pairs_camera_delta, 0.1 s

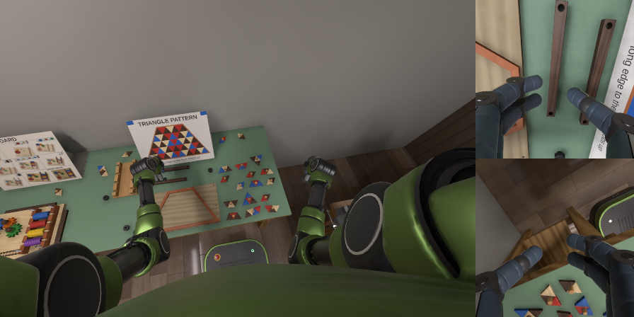R 363 90 991, 0 48 88, -21 86 -47, 27, tips 0 -23 145, 12 21 146, -12 21 146. L -404 88 1006, 0 48 88, -14 -87 48, 27, tips 0 22 145, 12 -22 146, -12 -22 146. Base. Camera 1025, 0 -48 -87

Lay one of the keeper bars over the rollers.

R: position x=+0 y=+0 z=+0 grip=+1 thumb thumb_x=+0 thumb_y=+0 thumb_z=+0 index index_x=+0 index_y=+0 index_z=+0 middle middle_x=+0 middle_y=+0 middle_z=+0 | L: position x=+0 y=+7 z=+14 grip=-1 thumb thumb_x=+0 thumb_y=+0 thumb_z=+0 index index_x=+0 index_y=+1 index_z=+0 middle middle_x=+0 middle_y=+0 middle_z=+0 | base forward=+0 left=+0 turn_left=+0.0
